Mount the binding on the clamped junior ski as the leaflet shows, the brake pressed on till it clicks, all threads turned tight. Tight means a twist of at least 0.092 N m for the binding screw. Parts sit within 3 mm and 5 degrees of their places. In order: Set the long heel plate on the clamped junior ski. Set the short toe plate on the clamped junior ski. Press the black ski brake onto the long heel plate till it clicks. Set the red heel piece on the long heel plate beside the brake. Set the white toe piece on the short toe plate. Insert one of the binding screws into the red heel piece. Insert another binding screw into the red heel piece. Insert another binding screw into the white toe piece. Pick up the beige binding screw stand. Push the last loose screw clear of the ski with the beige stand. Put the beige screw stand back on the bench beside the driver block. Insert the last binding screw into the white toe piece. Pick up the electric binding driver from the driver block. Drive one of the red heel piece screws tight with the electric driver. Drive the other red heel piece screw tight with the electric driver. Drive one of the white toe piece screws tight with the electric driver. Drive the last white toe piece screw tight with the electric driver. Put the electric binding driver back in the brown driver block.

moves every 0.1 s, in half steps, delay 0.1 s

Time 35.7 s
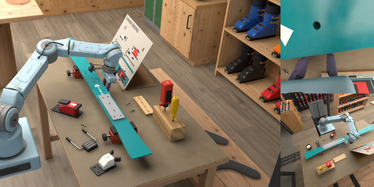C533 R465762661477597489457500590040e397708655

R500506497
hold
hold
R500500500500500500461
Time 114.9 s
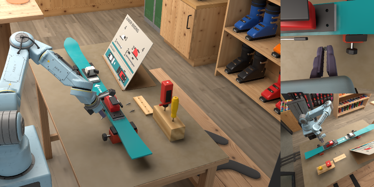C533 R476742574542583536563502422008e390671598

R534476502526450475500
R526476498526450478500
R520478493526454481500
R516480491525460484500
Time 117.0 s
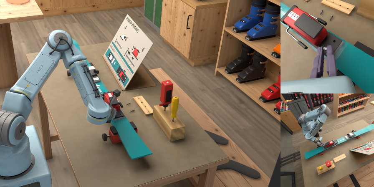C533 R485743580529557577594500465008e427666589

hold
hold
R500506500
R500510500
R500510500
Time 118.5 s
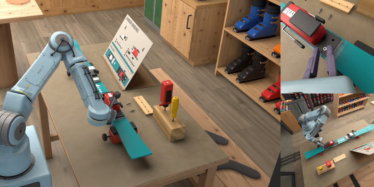C533 R486744579529557577594499465018e428667590

R500462500
R500436500
R501416502
R502400503501502502500
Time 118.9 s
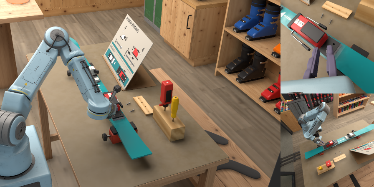C533 R486729579529557577594500465018e422658588

R508398514501506502503
R529428548498524501500
R548470581495540504500
R553496595486546511500
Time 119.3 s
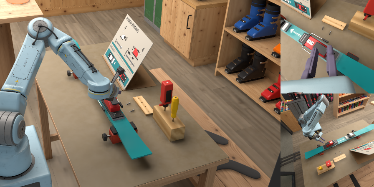C533 R494716592542560568585501447021e406655589

R549504586474544519500e438570544
R538506571468538527500e469552528
R533508560466532531500e501532514
R526508548465528534500e528516504
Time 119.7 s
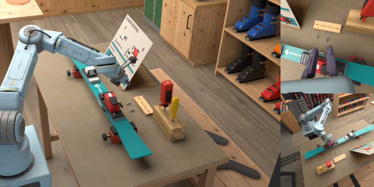C533 R502717606542582540567501426021e399665595

R521510542466524538500e550504497
R516528535470522537500e563498490
R514556529474520532500e565516496
R510580520483512520500
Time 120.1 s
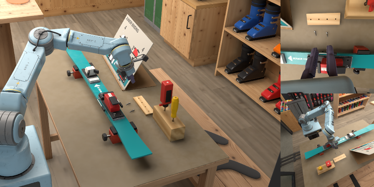C533 R505724613525595517556500417021e411667594

R504598509
R498600501500500503500
R497592500
R500576500e509526506
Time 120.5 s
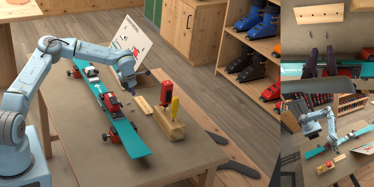C533 R505744614521597514554500416021e415679598

R500554500e510508500
R500530500
hold
hold
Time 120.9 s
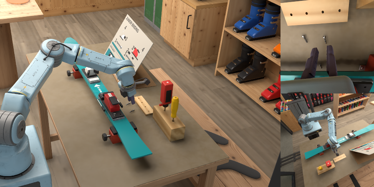C533 R505752614521597514554500416021e416681598

hold
R500502500
R504514502
R508526507500502500500e514510499
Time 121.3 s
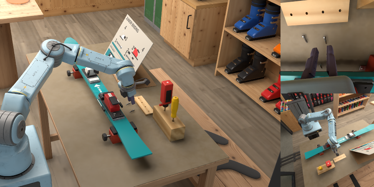C533 R505753614521597514554500416021e416681598

R510536510e520508497
R510540510e519514498
R508538507
R504532502
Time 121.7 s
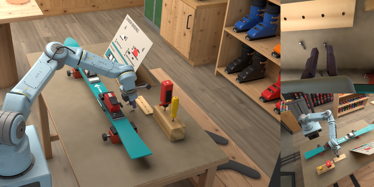C533 R507762616522597514554500416021e420685598

R500520500
R501512502
R501508502
R500508500e505494496
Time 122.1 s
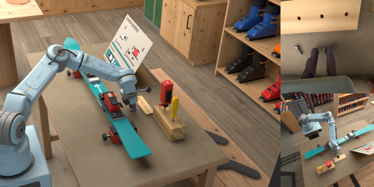C533 R508765616522597514554500416021e421687598

Re506488495
R500504500
R500506500e503494498
R500506500
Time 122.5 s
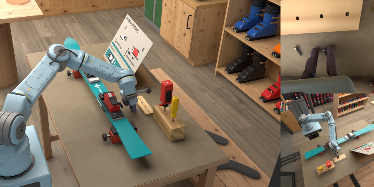C533 R508766616522597514554500416021e422685598

R500504500
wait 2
R500502500
R500498500
R498498501
hold
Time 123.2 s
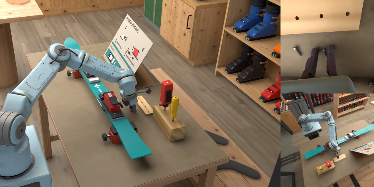C533 R507766616522597514554500416021e422685597

hold
R500502500500500500479
hold
hold
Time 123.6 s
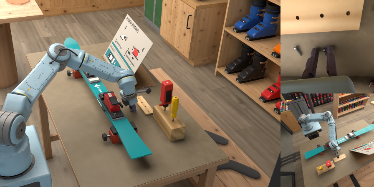C533 R507766616522597514554500416012e422685597

hold
hold
hold
hold
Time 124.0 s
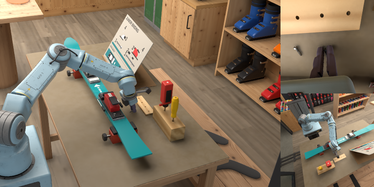C533 R507766616522597514554500416008e422685597

hold
R500482500
R500458500
R500428500
R500408500
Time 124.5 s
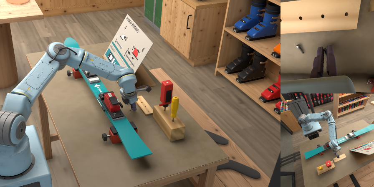C533 R507760616522597514554500416008e421680597

R500390500
R498380497498498501500
R484386485495490506500
R466402471490478510500
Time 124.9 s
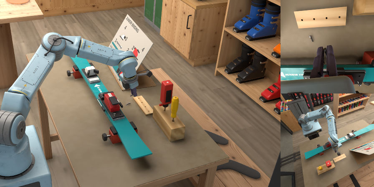C533 R507736616521597514555500417008e418665592

R441438452485464516500e477434472
R423478438478450521500e472446479
R415498426477444520500e461458484
R408502424479440516500
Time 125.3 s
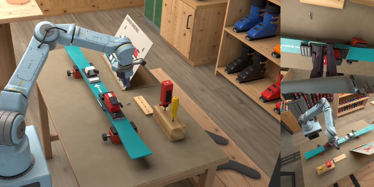C533 R494725605506600506577499437008e411653587

R404502419486436511500
R406502421494436505500
R409502425504438502500
R410502427511438502500
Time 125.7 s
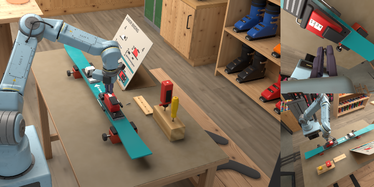C533 R474725588500600499597500478008e396644583

R416502431521442502500
R419504436527446502500
R426522445525452504500
R435546454524458505500
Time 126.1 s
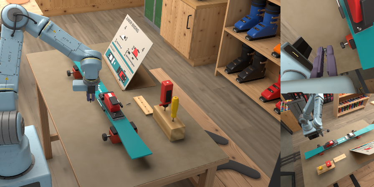C533 R456725574496599515598501520008e389630570

R457574470518472504500
R482594486508488501500
R496604498
R500600500
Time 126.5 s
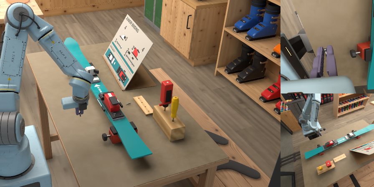C533 R448743568490597524593500537008e400638577

R500578497
R500554497
R500528500
R500510500
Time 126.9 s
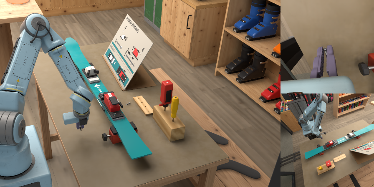C533 R448758568490597524593500536008e406649585

hold
hold
R500510500
R500522500
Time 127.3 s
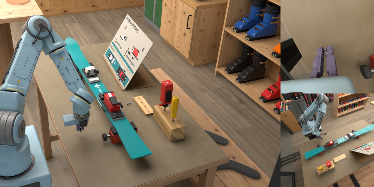C533 R448759568490597524593500537008e407650586

R501524502
R500522500
R500516500
R500512500
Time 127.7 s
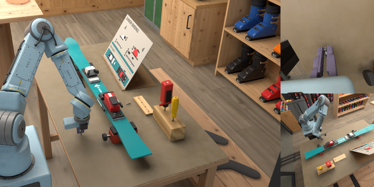C533 R448764568490597524593500537008e409654588

R500508500
R500506500e497512510
R500506500e492518513
R500506500e491518512
